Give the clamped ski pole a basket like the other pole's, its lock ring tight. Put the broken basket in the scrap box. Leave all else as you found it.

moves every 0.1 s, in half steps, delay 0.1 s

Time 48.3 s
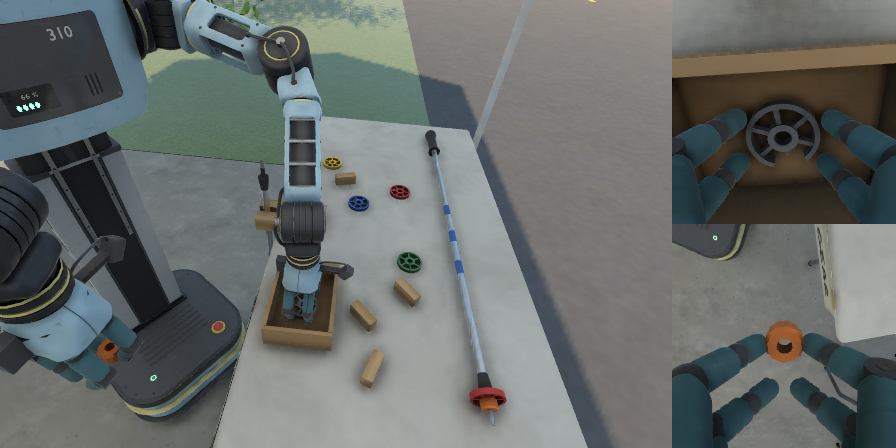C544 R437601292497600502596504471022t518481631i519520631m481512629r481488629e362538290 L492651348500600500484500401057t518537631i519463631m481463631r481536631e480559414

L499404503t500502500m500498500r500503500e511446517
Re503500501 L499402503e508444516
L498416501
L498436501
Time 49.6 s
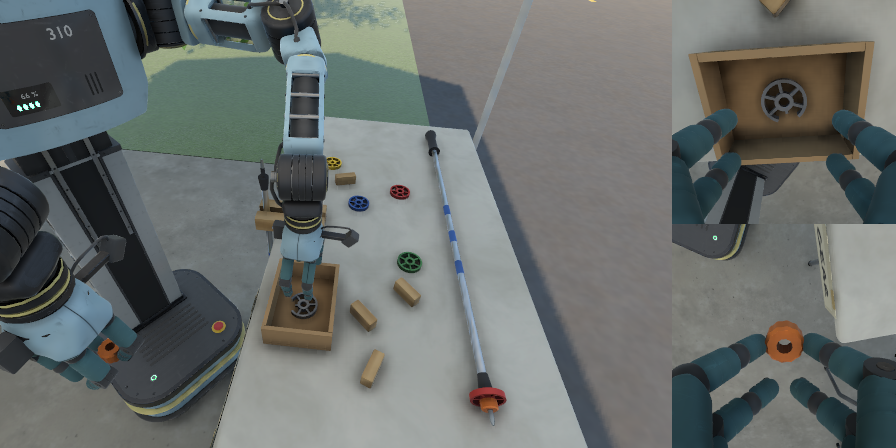C544 R437601292497600502596504471022t518481631i519520631m481512629r481488629e363537290 L492630349500600500484500401066t518542631i519459631m481459631r481541631e483546420

B492542499
B490551500
B489558500
B489562499
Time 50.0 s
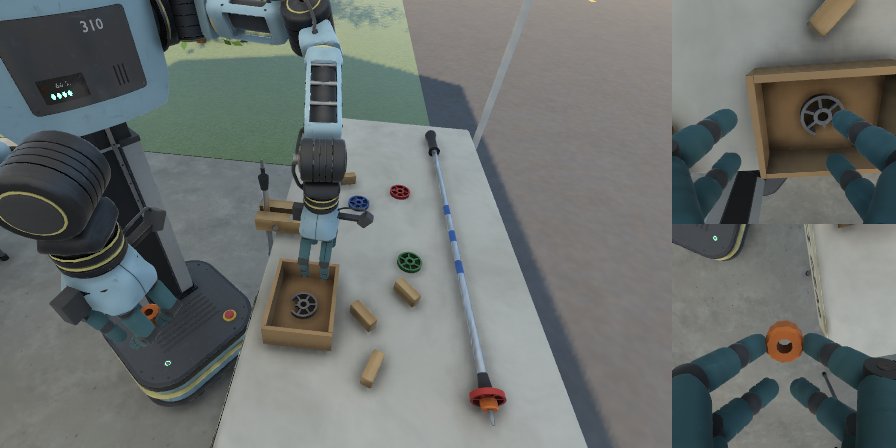C544 R446601307497600502596504471022t518481631i519520631m481512629r481488629e371537305 L501630363500600500484500401066t518542631i519459631m481459631r481541631e491546434

B489563499
B489561500
B489557500
B490550499
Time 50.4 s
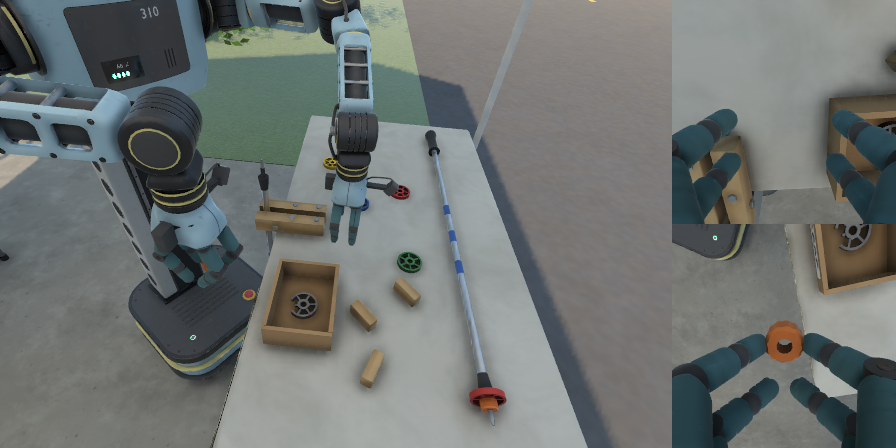C544 R461601332497600502596504471022t518481631i519520631m481512629r481488629e387537333 L516630389500600500484500401066t518542631i519459631m481459631r481541631e508546462

B492542499
B495531500
B497519500
hold
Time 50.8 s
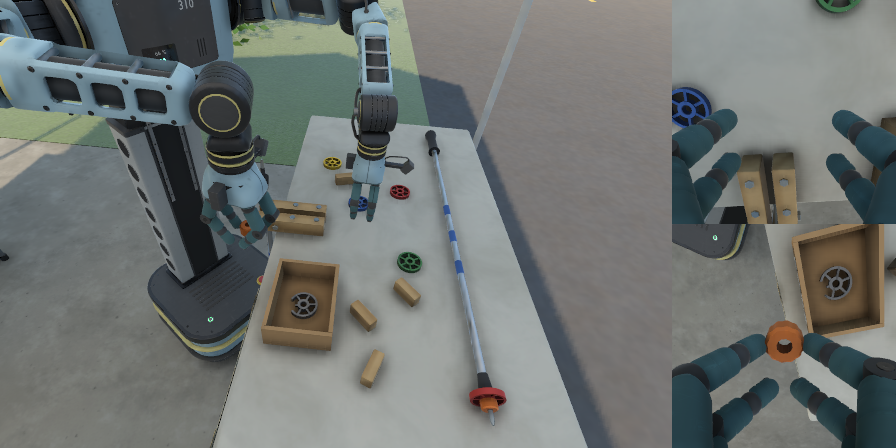C544 R469601347497600502595504470022t518481631i519520631m481512629r481488629e395537345 L524630404500600500483500401066t518542631i519459631m481459631r481541631e515546474

hold
hold
hold
hold
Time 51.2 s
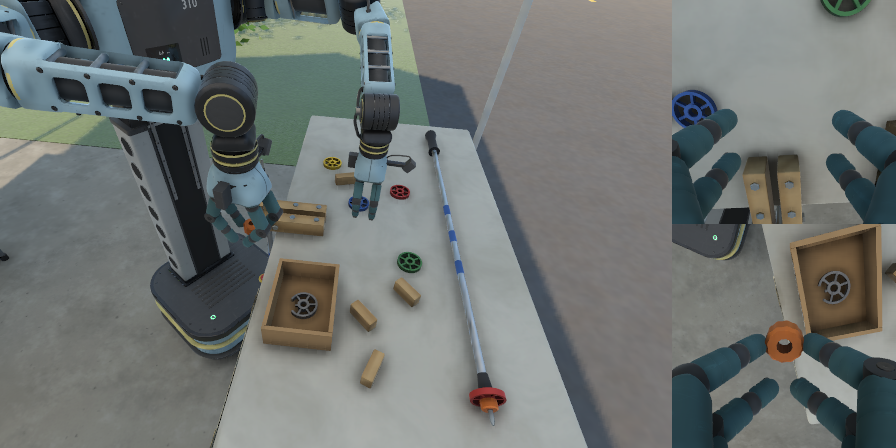C544 R469601346497600502595504470022t518481631i519520631m481512629r481488629e394537345 L524630403500600500483500401066t518542631i519459631m481459631r481541631e515546474

hold
hold
hold
L507498514
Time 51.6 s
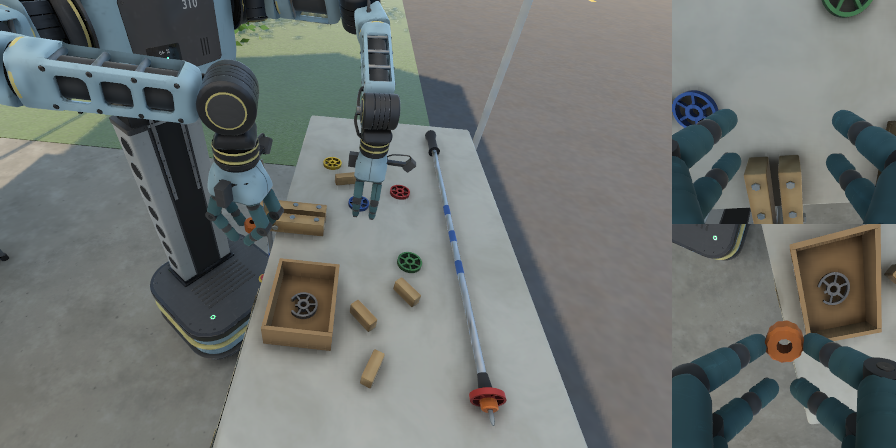C544 R469601347497600502595504470022t518481631i519520631m481512629r481488629e395537345 L525630404500600500483500401066t518542631i519459631m481459631r481541631e515546474

L519500534
L538500563
L553502585
L566502603
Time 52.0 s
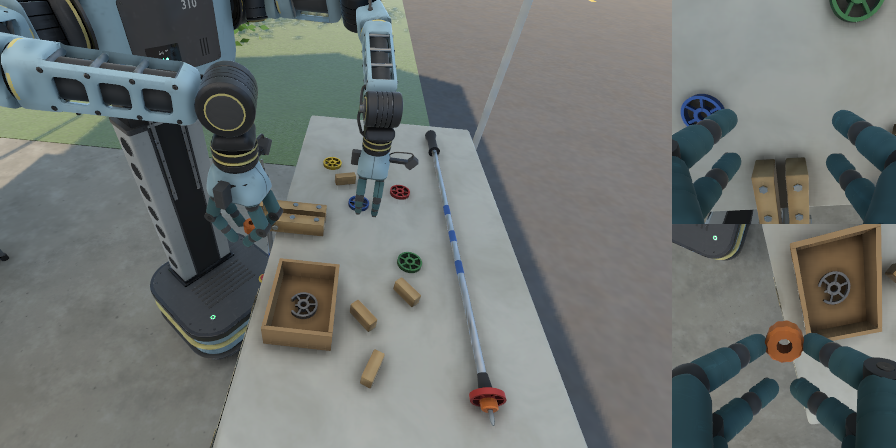C544 R469601347497600502595504470022t518481631i519520631m481512629r481488629e395537345 L528630409500600500483500401066t518542631i519459631m481459631r481541631e517546481

L572502614
L576502617
L575504615
L570508608
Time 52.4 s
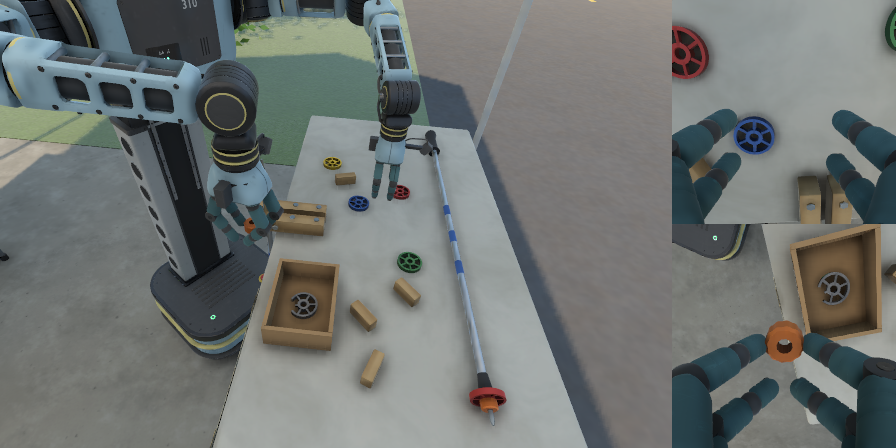C544 R469601347497600502595504470022t518481631i519520631m481512629r481488629e395537345 L538631424500600500483500401066t518542631i519459631m481459631r481541631e519546492

L563514600e498504558
L554522587
L546530572
L537540559
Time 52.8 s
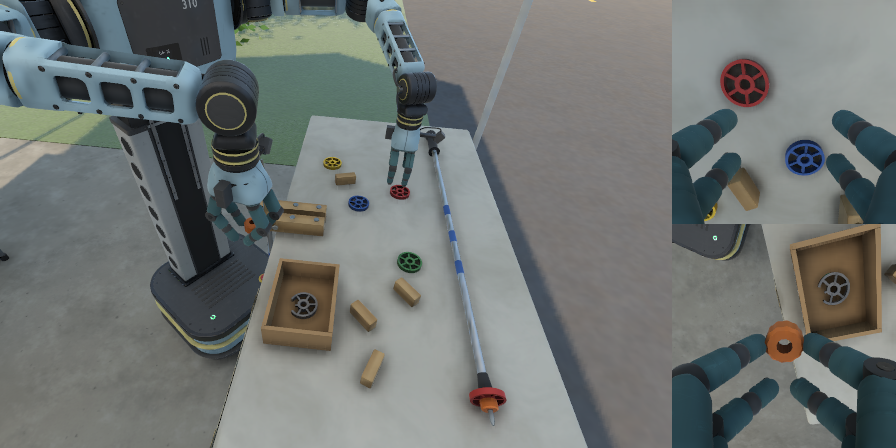C544 R469601347497600502595504470022t518481631i519520631m481512629r481488629e395537345 L550634441500600500483500401066t518542631i519459631m481459631r481541631e519547505

L528546545
L517548530
L510546520
L503532509
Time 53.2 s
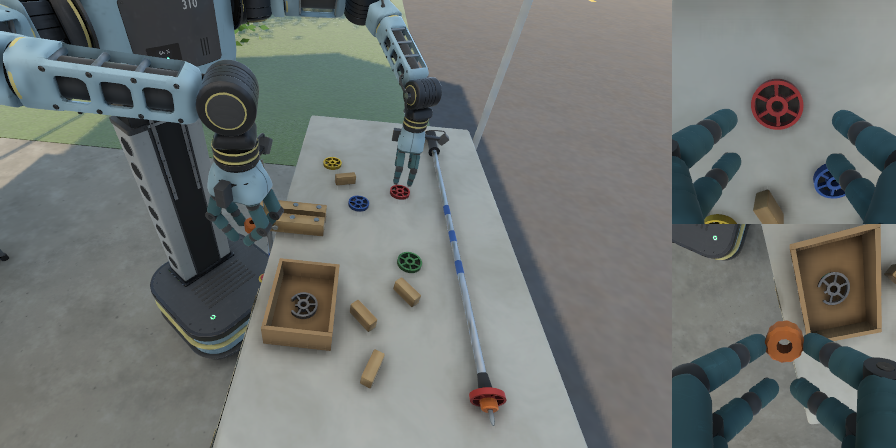C544 R469601347497600502595504470022t518481631i519520631m481512629r481488629e395537345 L555640448499600500483500401066t518542631i519459631m481459631r481541631e519550506

L500518504
hold
hold
hold
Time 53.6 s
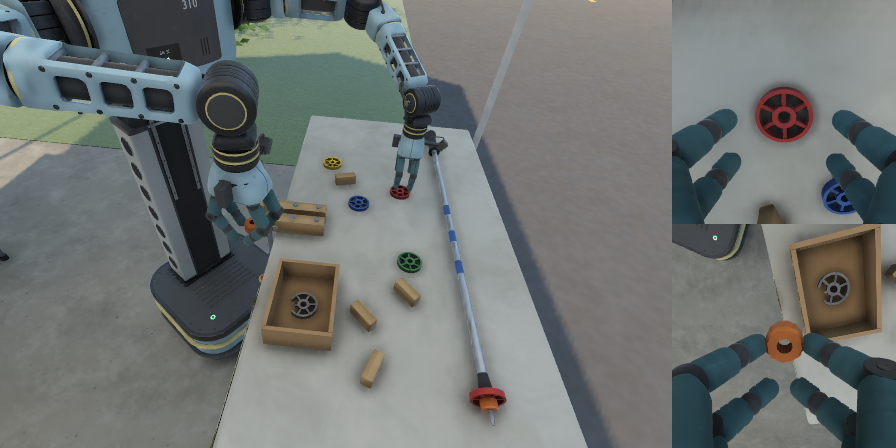C544 R469601347497600502595504470022t518481631i519520631m481512629r481488629e395537345 L556644449500600500483500401066t518542631i519459631m481459631r481541631e519552506

hold
hold
hold
L496496500
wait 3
L496516500
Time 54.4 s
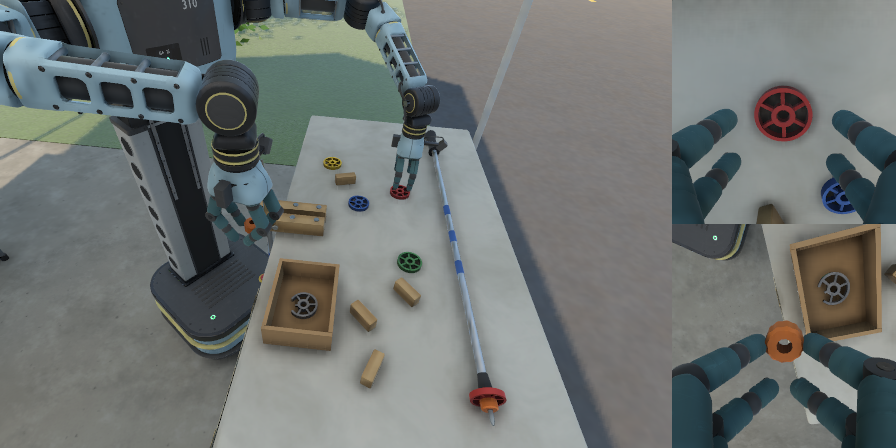C544 R469601347497600502595504470022t518481631i519520631m481512629r481488629e395537345 L555644449500600500483500401066t518542631i519459631m481459631r481541631e519552506

L496532500
L496548500
L497554499
L497550499
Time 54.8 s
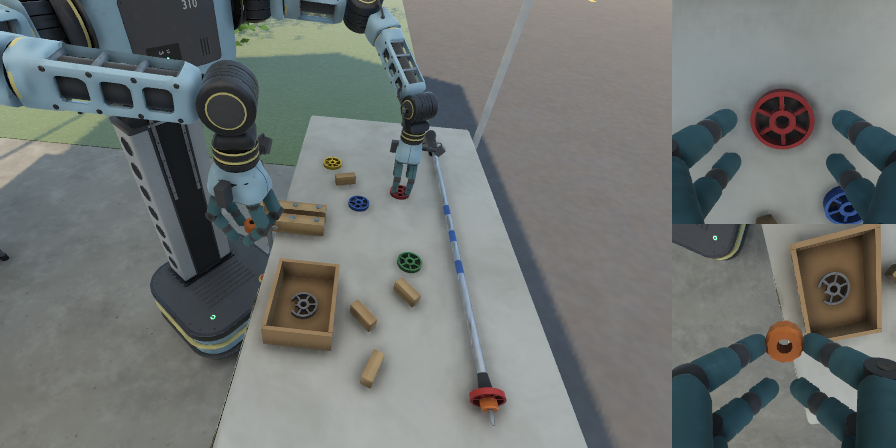C544 R469601347497600502595504470022t518481631i519520631m481512629r481488629e395537345 L555650449500600500483500401066t518542631i519459631m481459631r481541631e519555503

L496540501
L496524501
hold
hold
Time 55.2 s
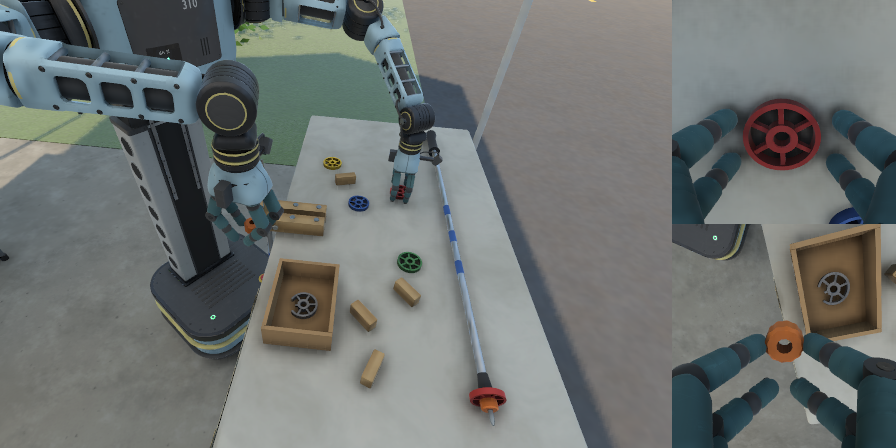C544 R469601347497600502595504470022t518481631i519520631m481512629r481488629e395537345 L555656449500600500483500401066t518542631i519459631m481459631r481541631e519557501

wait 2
Lt500487500i500512500m500512500r500487500
Li500513500
Lt500488500i500512500m500512500r500488500
Lt500498500i500503500m500504500r500497500
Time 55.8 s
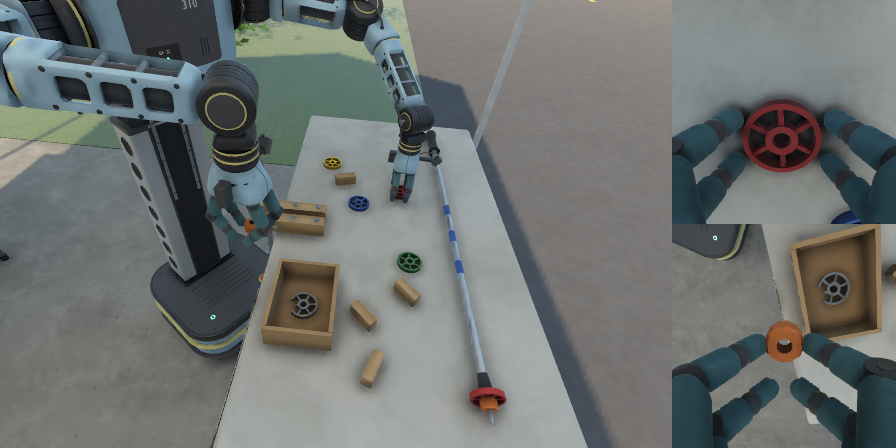C544 R469601347497600502595504470022t518481631i519520631m481512629r481488629e395537345 L555656449500600500483500401050t518533631i519466631m481466631r481534631e519558501

Lt500495499i500509498m500509498r500491498
Lt500491498i500515497m500515497r500485497
L498488501t500489497i500516496m500517496r500483496
L498472501t500490498m500515497
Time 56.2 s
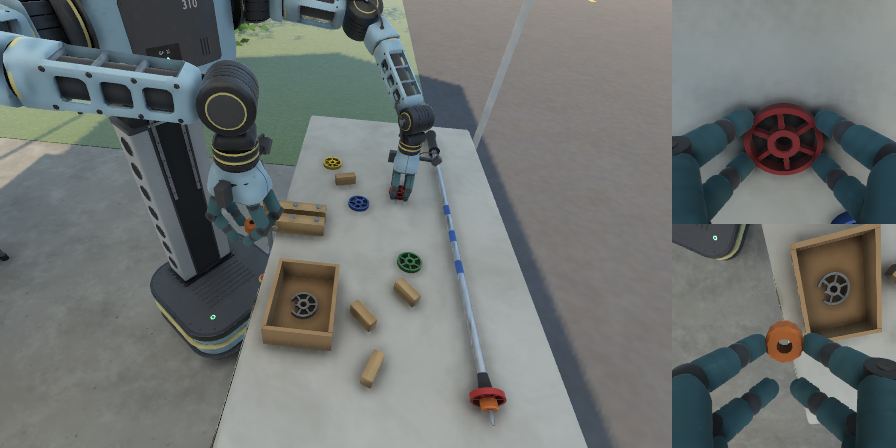C544 R469601347497600502595504470022t518481631i519520631m481512629r481488629e395537345 L555656449500600500483500401040t519529631i519472630m481471631r481529631e519558501

L497442499
L493412498
Re504504500 L483386496e497444533
L469372490
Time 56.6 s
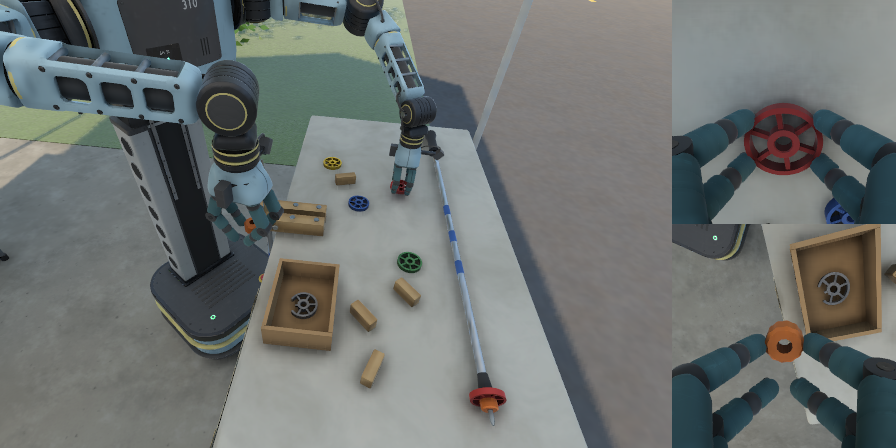C544 R469601347497600502595504470022t518481631i519520631m481512629r481488629e395537345 L555647448500600500483500401039t519528630i519472630m481471631r481528631e519552506

L449370483
L429376475
L412386469
L399396463
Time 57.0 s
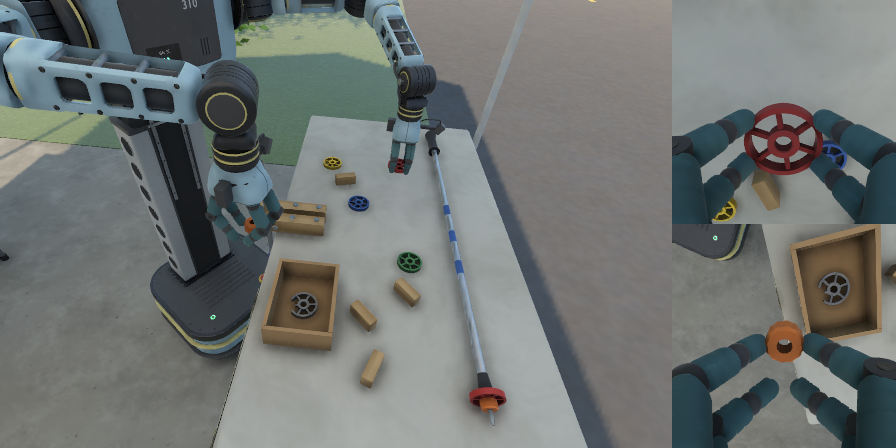C544 R469601347497600502595504470022t518481631i519520631m481512629r481488629e395538345 L549629446501600499483500401039t519528630i519472630m481471631r481528631e518545511

L389404460
L387410459
L384412458e496456482
Rt500505498i500494498 L384412458
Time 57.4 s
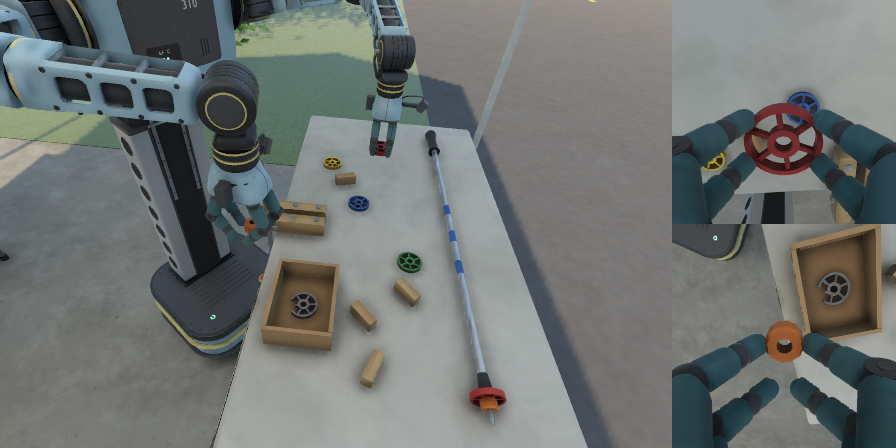C544 R469601347497600502595504470022t518481631i519520631m481512629r481488629e395538345 L530612439501600500483500401039t519528630i519472630m481471631r481528631e517538513

L382412459
L382412459
L382414459
L384414458
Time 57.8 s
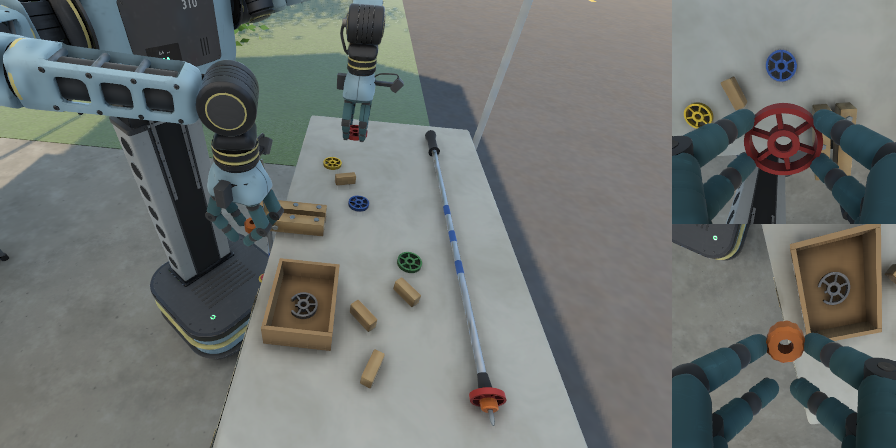C544 R469601347497600502595504470022t518482630i519521631m481512629r481488629e395538345 L515600433501600500484500401039t519528630i519472630m481471631r481528631e516532509

L381418457
L377424456e483446432
L372438454e478446423
L365454452e472448412
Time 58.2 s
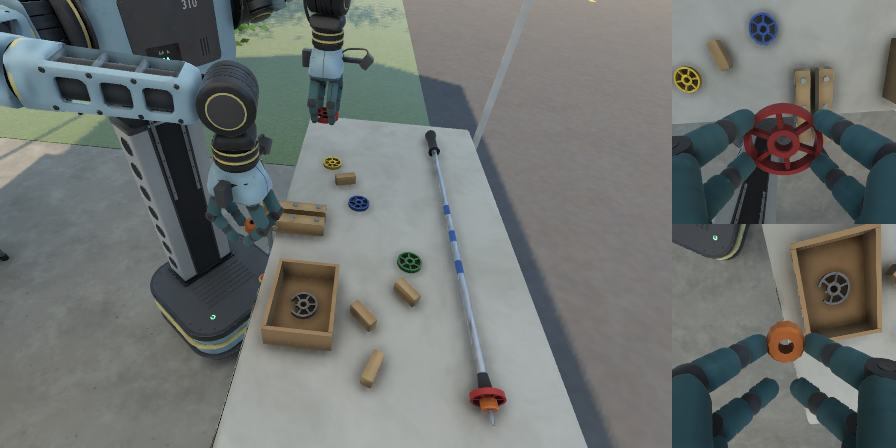C544 R469601347497600502595504470022t518482630i519521631m481512629r481488629e395538345 L497587427501600500483500401039t519528630i519472630m481471631r481528631e514525501

L364470450
L367484452
L382494459
L405498467
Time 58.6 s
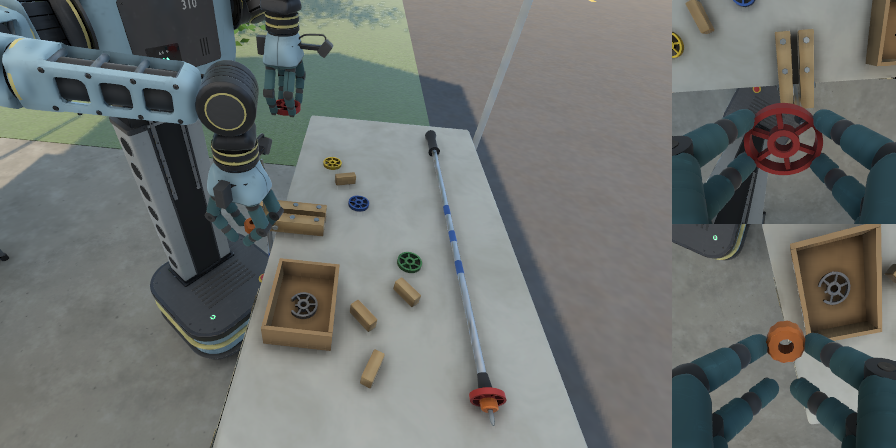C544 R469601347497600502595504470022t518482630i519521631m481512629r481488629e395538345 L476581419501600500483500401039t519528630i519472630m481471631r481528631e509517487

L435500480
L462500489
hold
hold
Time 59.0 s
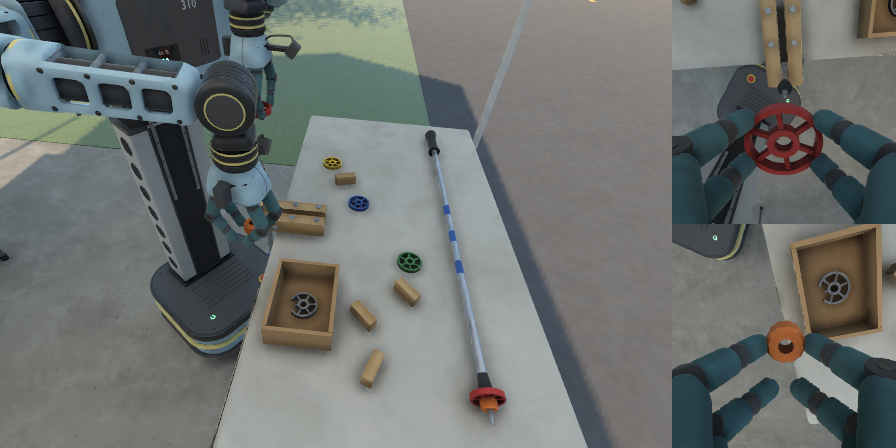C544 R469601347497600502595504470022t518482630i519521631m481512629r481488629e395538345 L464581415501600500484500401039t519528630i519472630m481471631r481528631e505514478

hold
hold
hold
hold
L501500504
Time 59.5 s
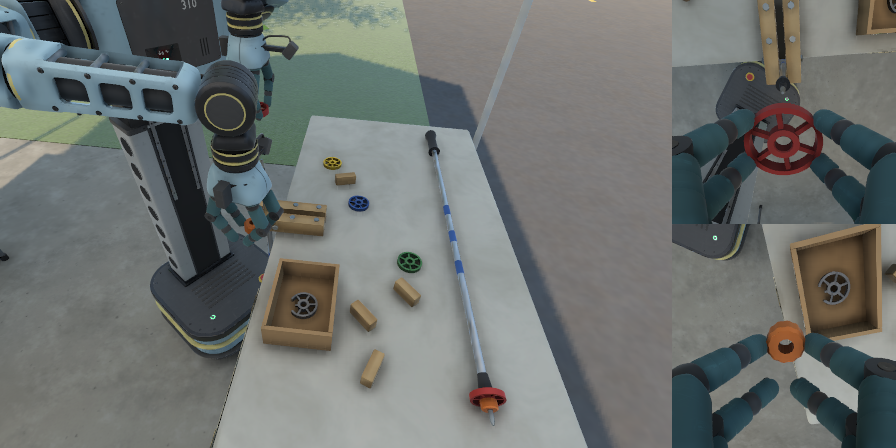C544 R469601347497600502595504470022t518482630i519521631m481512629r481488629e395538345 L463581414500600500483500401039t519528630i519472630m481471631r481528631e505514477

hold
hold
hold
hold
L499516503
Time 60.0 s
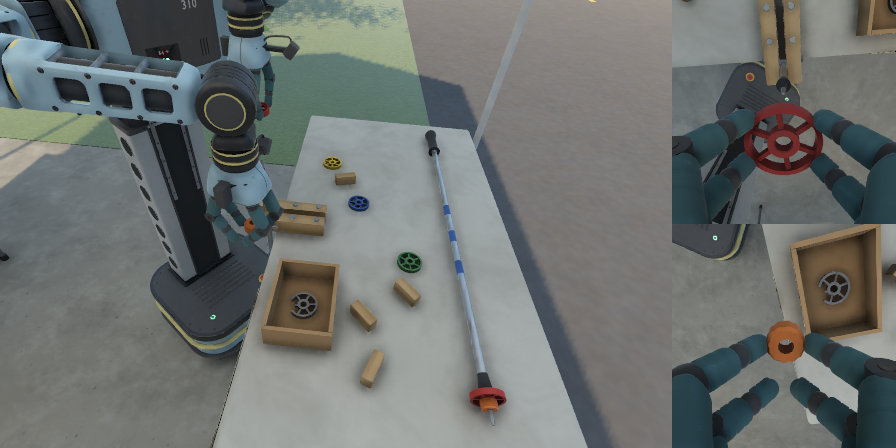C544 R469601347497600502595504470022t518482630i519521631m481512629r481488629e395538345 L464581414500600500483500401039t519528630i519472630m481471631r481528631e505514478

L499536503
L501568502
L501594502e508528476
L503608501
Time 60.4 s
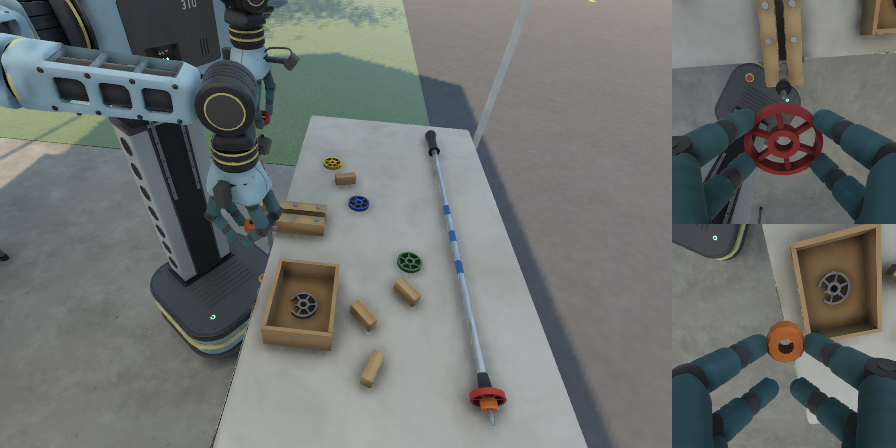C544 R469601347497600502595504470022t518482630i519521631m481512629r481488629e395538345 L464587414500600500483500401039t519528630i519472630m481471631r481528631e506516477

L501610502
L499592503t499492498i501514496m501515496r501486496
L499570503i501514496m501515496r501486496
L499548503i501514496m501515496r501486496
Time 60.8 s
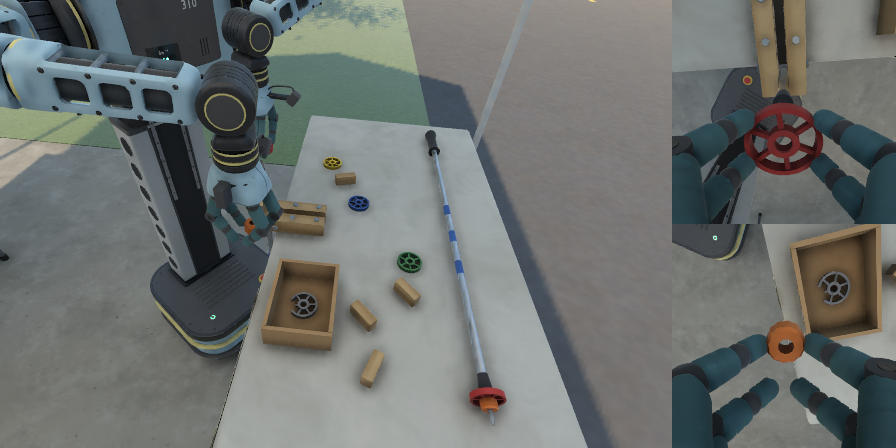C544 R469601347497600502595504470022t518482630i519521631m481512629r481488629e395538345 L464605414500600500483500401039t519528630i519472630m481471631r481528630e507522471

L499536503i501514497m501515497r501486497
L499530503i501514497m501515497r501486497
L501530502i501514497m501515497r501486497
L499534503i501514496m501515496r501485496
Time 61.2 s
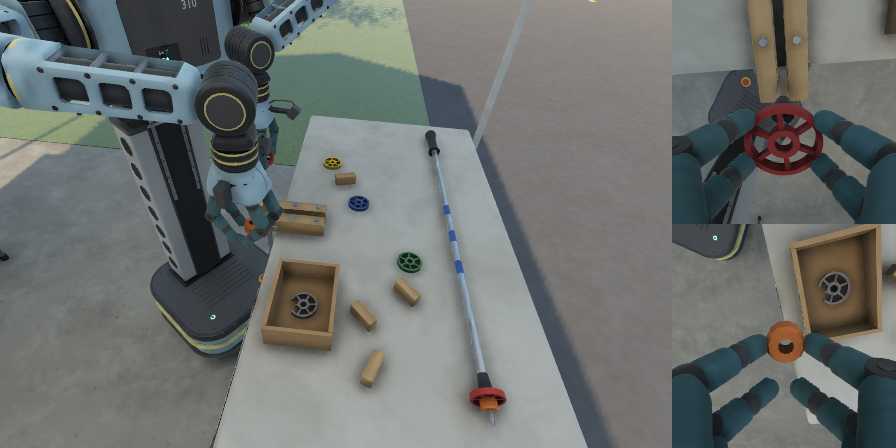C544 R469601347497600502595504470022t518482630i519521631m481512629r481488629e395538345 L464610414500600500483500401039t519528630i519472630m481471631r481528631e508524470

L499538503i501514496m501515496r501485496
L499540503i501514496m501515496r501485496
L499540503i501514497m501515497r501485497
L499534503i501514497m501515497r501485497
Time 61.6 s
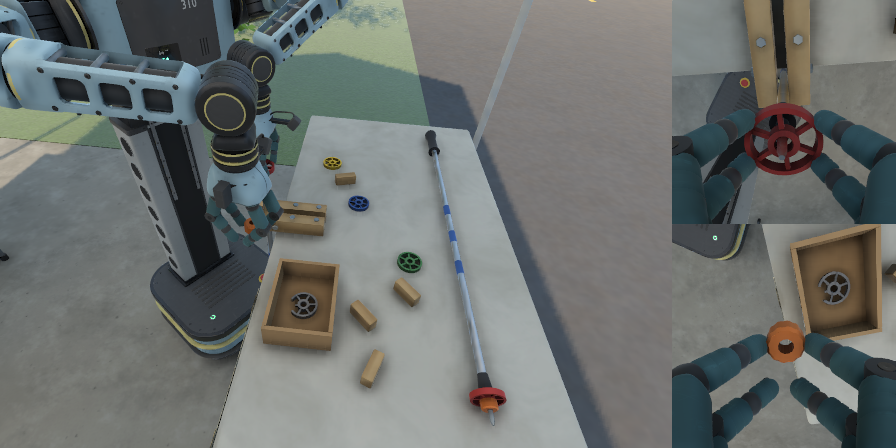C544 R469601347497600502595504470022t518482630i519521631m481512629r481488629e395538345 L464617414500600500483500401039t519528630i519472630m481471631r481528631e508528467

L501528502i501514497m501515497r501485497
Li501514496m501515496r501485496
L498508501i501514496m501515496r501486496
Li501514496m501515496r501486496
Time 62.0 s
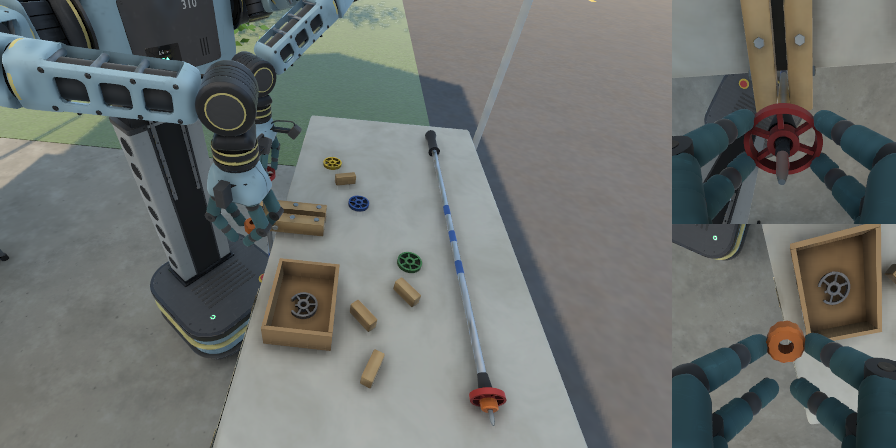C544 R469601347497600502595504470022t518482630i519521631m481512629r481488629e395538345 L464621414500600500483500401039t518528630i519472631m481471631r481528631e508529466

Li501514496m501515496r501486496
Li501515496m501515496r501486496
Li501515496m501516496r501486496
Lt500494499i501511498m501512498r501489498
Rt500503499i500492498 Lt500498499i500504499m500504499r500496499
L498498501t500501500i500499500m500499500r500501500
L498496501t500503500i500497500m500497500r500503500
L499494503t500505500i500495500m500495500r500505500
L499480503t500513501i500488500m500488500r500513500
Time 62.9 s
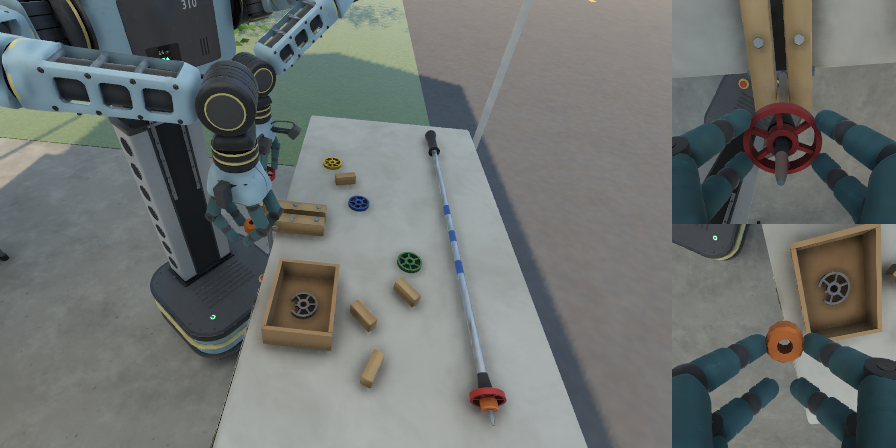C544 R469601347497600502595504470022t518482630i519520631m481512629r481488629e395538345 L464621414500600500483500401045t519530630i519469631m481468631r481530631e508530466

L499462503t500511501i500488500m500490500r500511500e498478511
L499434503t500507501i500492500m500494500
L501412502t500502500i500497500r500503500
L511408507
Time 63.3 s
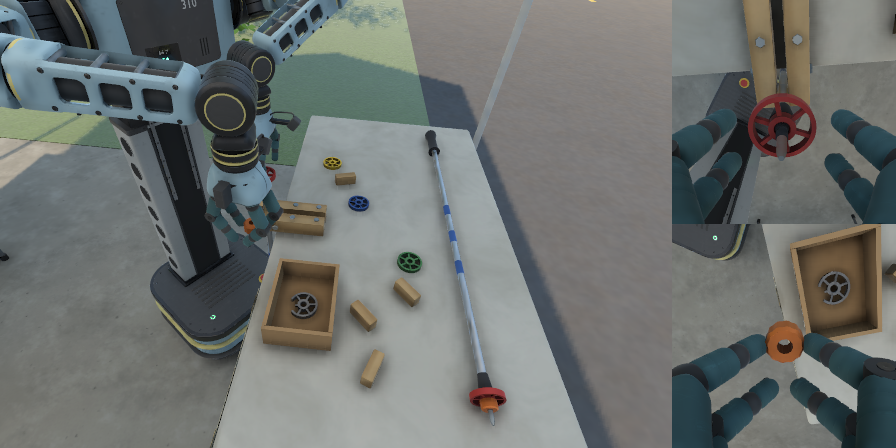C544 R469601347497600502595504470022t518482630i519520631m481512629r481488629e395538345 L464614414500600500483500401066t519541631i519458631m481459631r481540631e508527467

L524418512
L553438527
R500498506500498500500 L583456539
R499498522500492500500 L611472551
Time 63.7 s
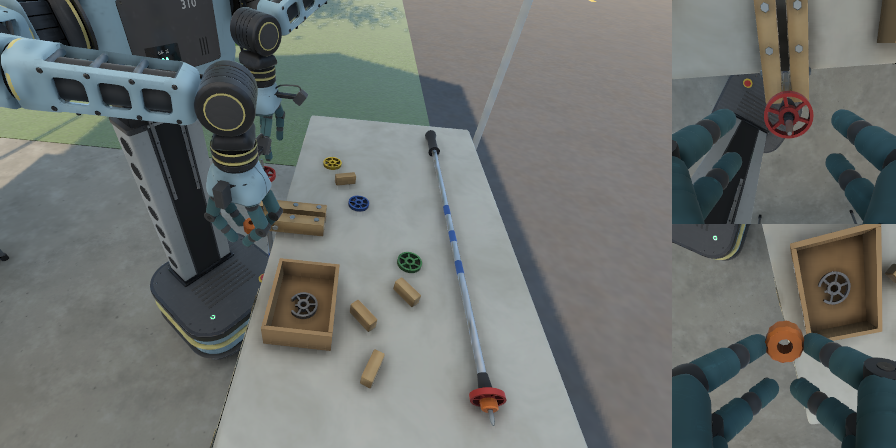C544 R469601347497600502595504471022t518482630i519520631m481512629r481488629e395538345 L471601417500600500483500401066t519541631i519458631m481459631r481541631e510522479

R497498544499482498500 L626482558e528516609
R494500577499468498500 L634488561e522520611
R492500605499454498500 L637492564e515524608
R491502629501444497500 L637494564e509528599
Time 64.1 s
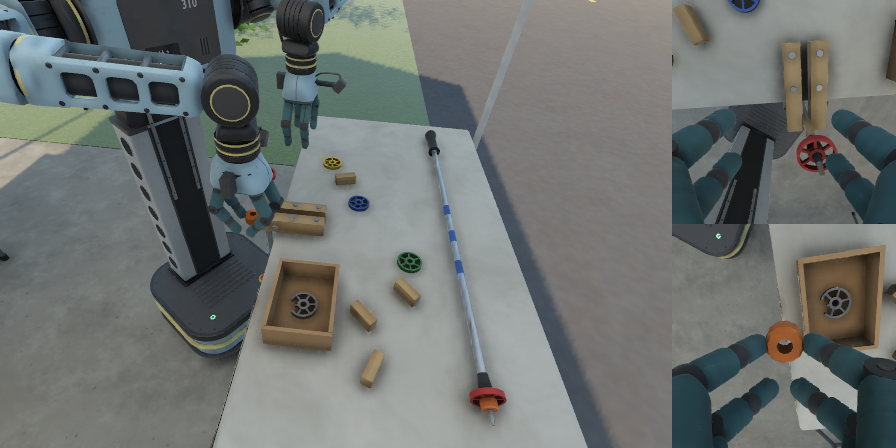C544 R469601354498600502598503481022t518482630i519520631m481512629r481488629e394537345 L489598424499600499483499401066t519541631i519458631m481459631r481541631e514524492

R491502642501438497500t500505499i500491498m500499500r500501500 L637496564
R491502648501434497500t500506498i500489497m500497499r500503499 L634494561
R490502651501432497500t500507498i500488496m500495498r500504498 L626496558
R489502654501432497500t500509497i500487495m500495498r500505498e555492528 L605496546
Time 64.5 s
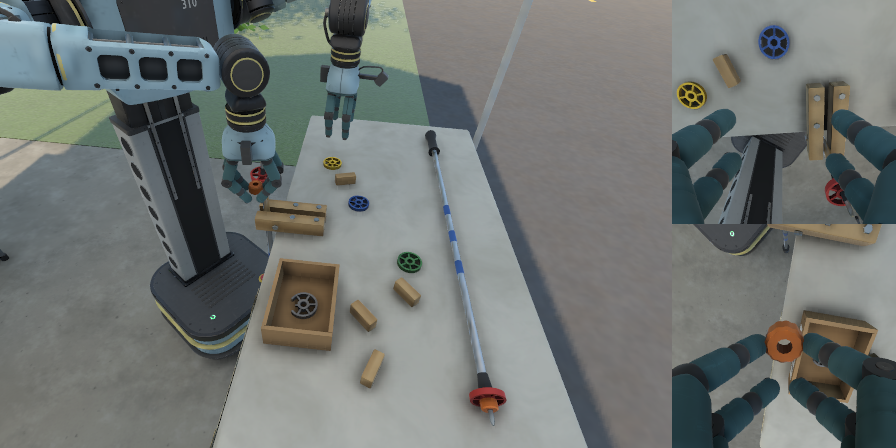C544 R468602379499600500598501519022t518482630i519519631m481510628r481490628e400536347 L513597435499600499483499401066t519541631i519458631m481459631r481541631e515530511

R490502651501434497500t500510497i500485495m500495498r500506498e563488536 L577498535
R489508643501442497500i500484494m500496498r500505498e567492541 L546498521
R488514628499452498500
R490522600
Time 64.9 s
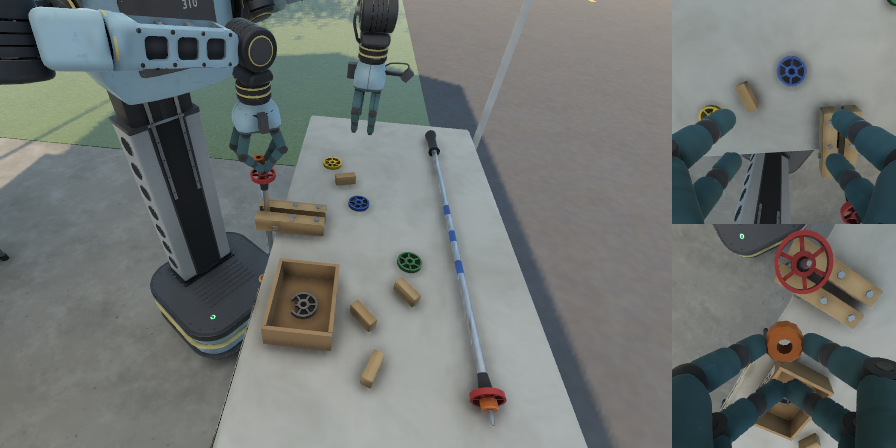C544 R467603399500600500588500547021t518482630i519519631m481507627r481494627e407534352 L523597439499600500483500401066t519541631i519458631m481459631r481541631e515532514

R493526567502484499500 L501498502
R494522536
Rt500506498i500490496m500502501r500498501
Rt500504499i500494498m500506502r500494502
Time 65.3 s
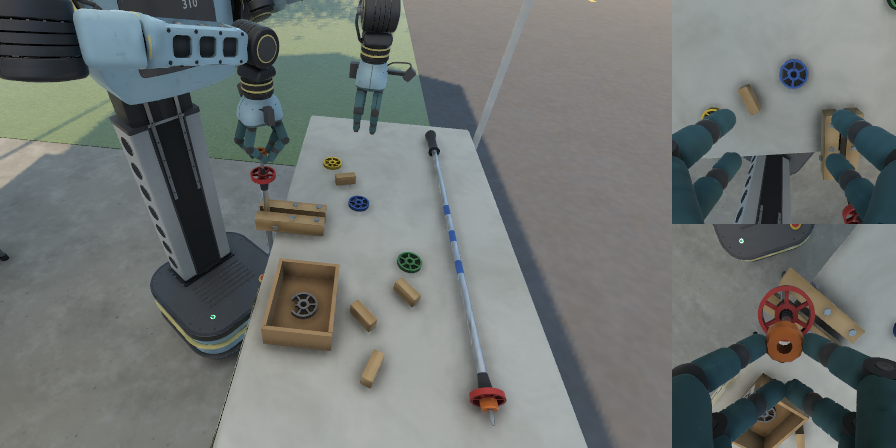C544 R467606410500600500583500556021t518482630i519519631m481507627r481494627e414536356 L523597439500600500483500401066t519541631i519458631m481459631r481541631e515532515

hold
hold
Rt500504499
hold
L495498498
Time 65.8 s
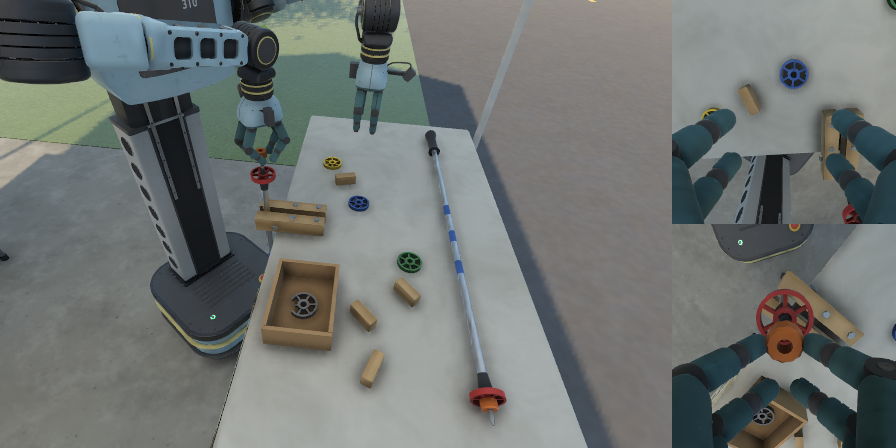C544 R467607410500600500583500556022t518482631i519520631m481513628r481488629e415536356 L523597439500600500483500401066t519541631i519458631m481459631r481541631e515532515

hold
hold
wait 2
R497502499
R497506499
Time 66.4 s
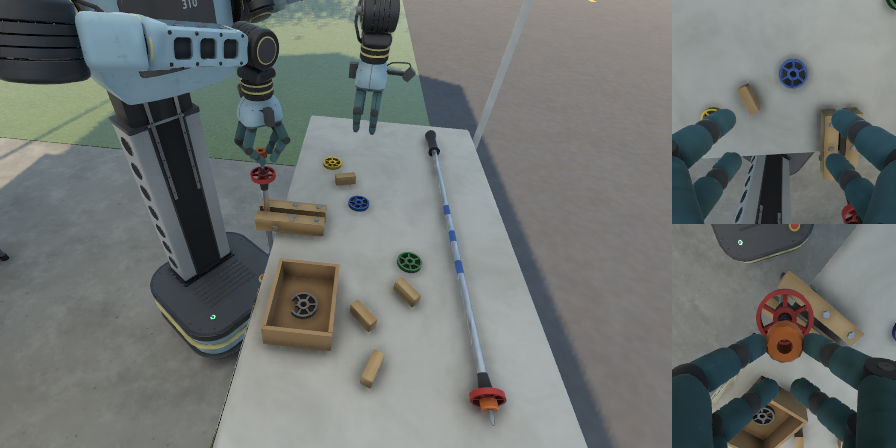C544 R467607410500600500583500556022t518482631i519520631m481513629r481488629e414536356 L523597439500600500483500401066t519541631i519458631m481459631r481541631e515532515

R497510499
R498514501
R498516501
R498516501
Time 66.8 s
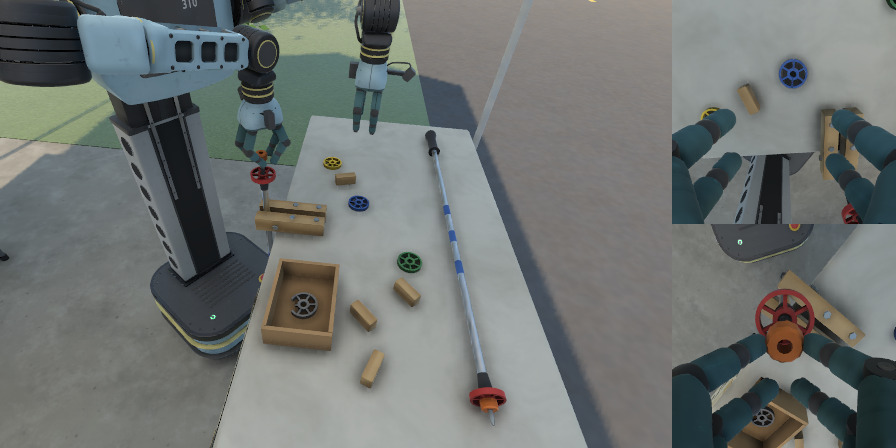C544 R467608410500600500583500556022t518482631i519520631m481513629r481488629e415537356 L523597439500600500483500401066t519541631i519458631m481459631r481541631e515532515

R497514499
R496514500
R496514500
R496514501
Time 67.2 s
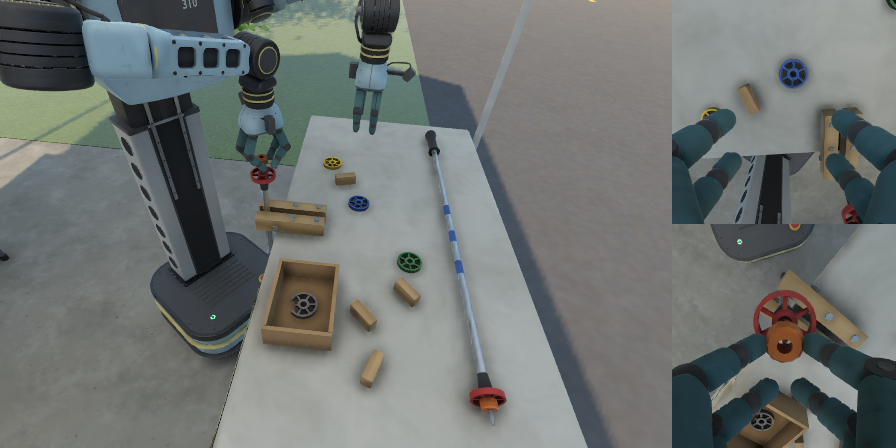C544 R467611410500600500583500556022t518482631i519520631m481513629r481488629e415538356 L523597439500600500483500401066t519541631i519458631m481459631r481541631e515532515

R498514501
R498516501
R497516499
R497516499
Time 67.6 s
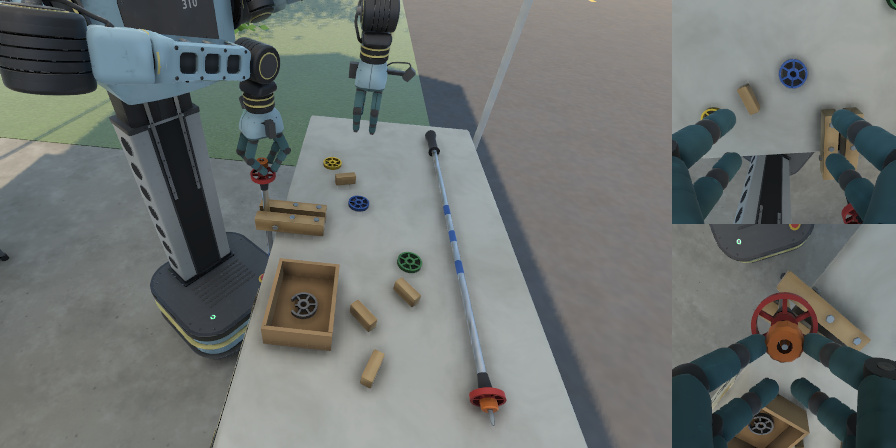C544 R467613410500600500583500556022t518482631i519520631m481513629r481488629e416539357 L523597439500600500483500401066t519541631i519458631m481459631r481541631e515532515

R497514499
R497514499
R497514499
R497514499
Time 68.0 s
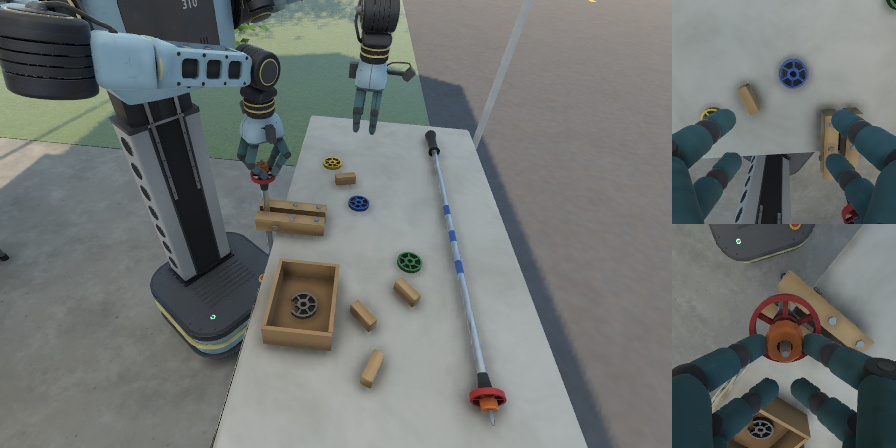C544 R467616410500600500583500556022t518482631i519520631m481513629r481488629e416540357 L523597439500600500483500401066t519541631i519458631m481459631r481541631e515532515

R497516499
R497516499
R497514499i500492498m500499500
R497498499t500505498i500491497m500498499r500502499
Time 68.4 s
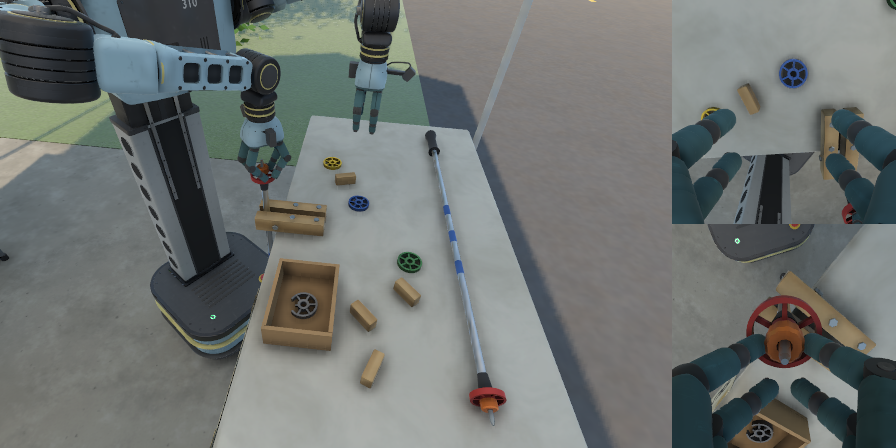C544 R467618410500600501583500556022t518482631i519520631m481513629r481488629e416541357 L523597439500600500483500401066t519541631i519458631m481459631r481541631e515532515

hold
hold
Rm500499500r500501500
hold
hold
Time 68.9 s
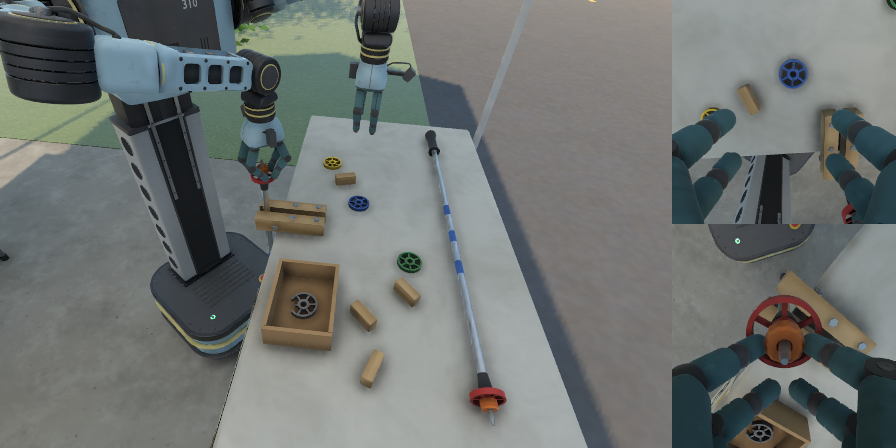C544 R467618410500600500583500556022t518482630i519520631m481511628r481490628e416541357 L523597439500600500483500401066t519541631i519458631m481459631r481541631e515532515

R493496498500522500500t500511497i500482494m500492497r500508497
R488496496500550500500t500519492i500471486m500481490r500519490
R483496494500588500500t500525488i500463478m500473483r500526483
R477500496500620500500t500522490i500466482m500480488r500519488
R474500499500640500500t500524488i500463478m500478485r500522485
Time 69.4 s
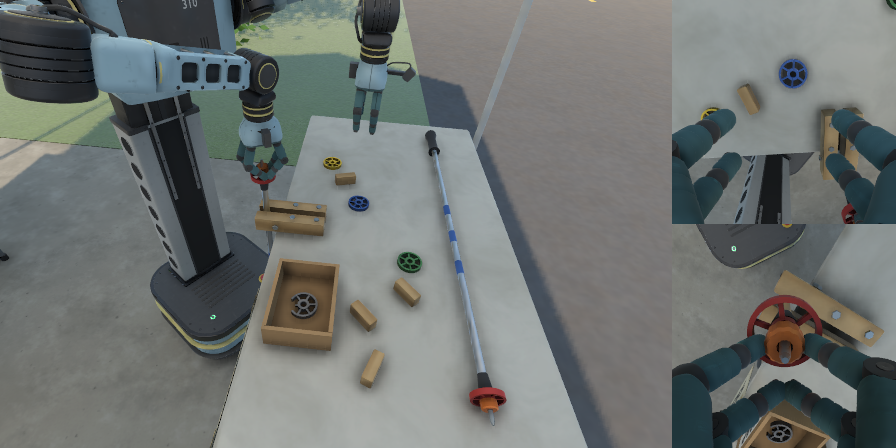C544 R466617410500600500596500529019t518483630i519519630m481505626r481495626e415541356 L523597439500600500483500401066t519541631i519458631m481459631r481541631e515532515

R474500503500650500500t500525487i500461476m500477484r500523484e492488496
R473500508500652500500e496486500
R474498512500654500500e499486503
R478500517500654500500e505488507
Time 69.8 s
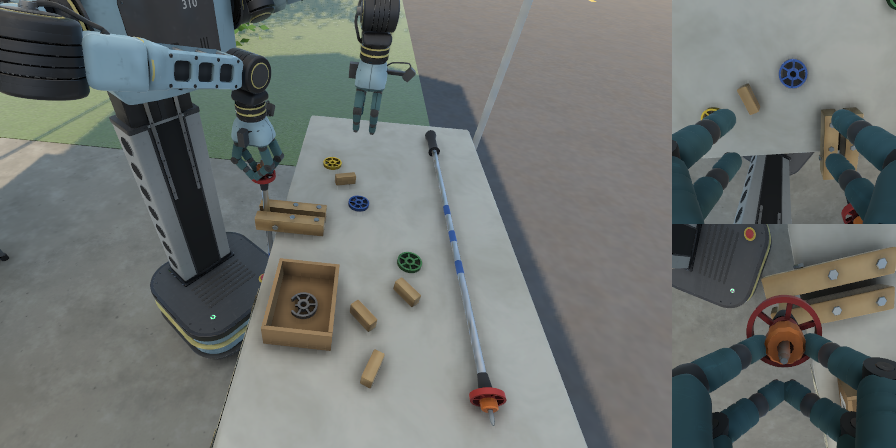C544 R462617410500600500592500461019t518483630i519519630m481505626r481495626e414539355 L523597439500600500483500401066t519541631i519458631m481459631r481541631e515532515

R482500520500656500500
R488500524500656500500
R492500524500656500500
R498500524500654500500
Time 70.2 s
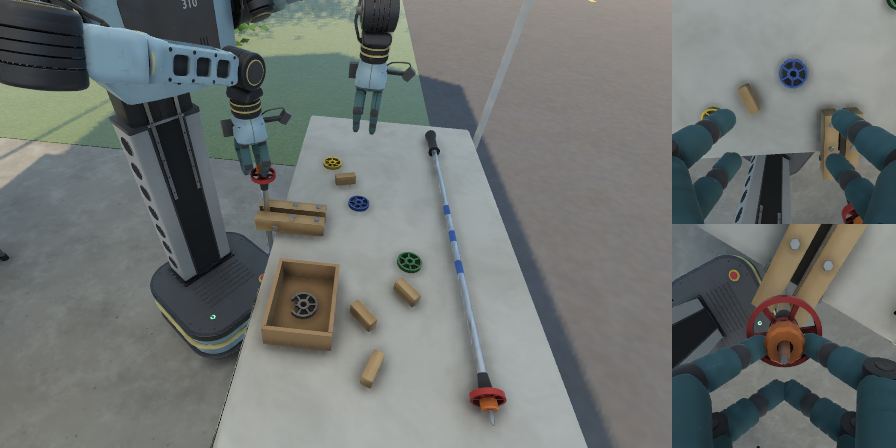C544 R459617413500600500522500402019t518483630i519519630m481505626r481495626e416537357 L523597439500600500483500401066t519541631i519458631m481459631r481541631e515532515

R503500525500654500500
R508500522500656500500e520494520
R512500521500656500500e521490522
R517498517500656500500
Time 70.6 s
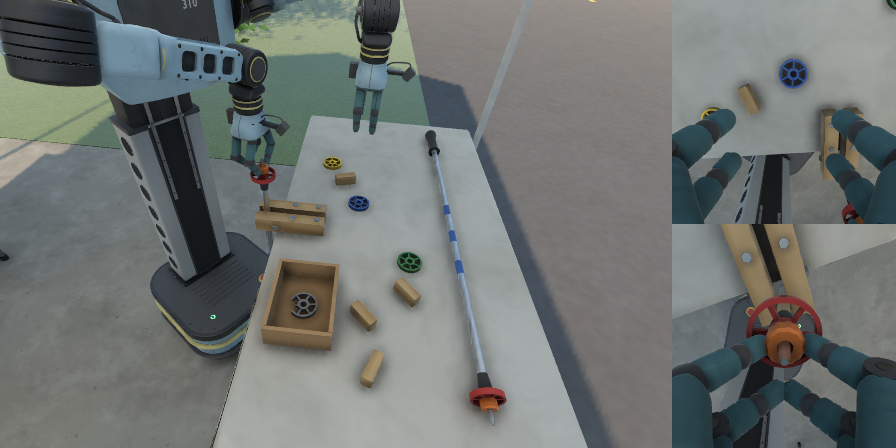C544 R460618417499600500442500418019t518483630i519518630m481505626r481495626e419537360 L523597439500600500483500401066t519541631i519458631m481459631r481541631e515532514

R519498512499656498500
R522498507499654498500
R522500502499654498500
R522500496500654500500
